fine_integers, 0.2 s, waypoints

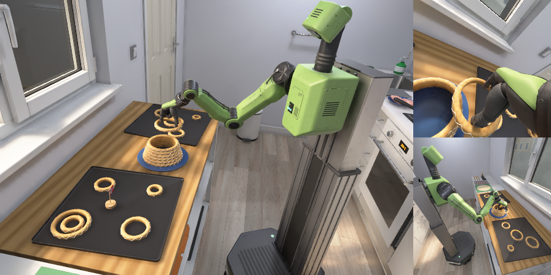R 539 -367 136, 2 -1 -100, 66 -75 2, 49, tips 14 5 125, 15 94 127, 6 44 74, -10 40 66. Base. Camera 735 837 758, -27 -83 -49, -96 27 7
53867,-36710,13581,29279,11026,270,4875,1390,496,12473,1491,9378,12702,643,4364,7438,-1014,4044,6615,0,0,0

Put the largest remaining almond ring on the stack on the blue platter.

53876,-36723,13620,29282,11029,286,6486,1412,-551,12371,1486,10301,12437,656,4371,7382,-1035,4062,6580,-875,-35,879
